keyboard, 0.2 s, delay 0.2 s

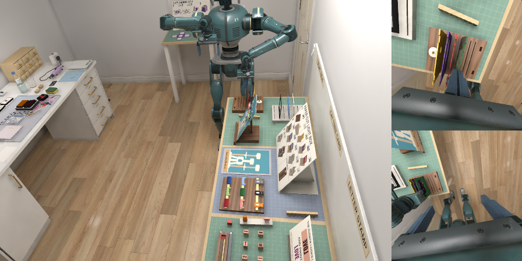R -31 876 1765, 0 100 0, -98 0 17, 110. L 194 1131 1728, -1 100 -6, -98 0 18, 2. Base. Camera 1283, -9 65 76, 99 13 0

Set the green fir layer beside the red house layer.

L> f4 w1
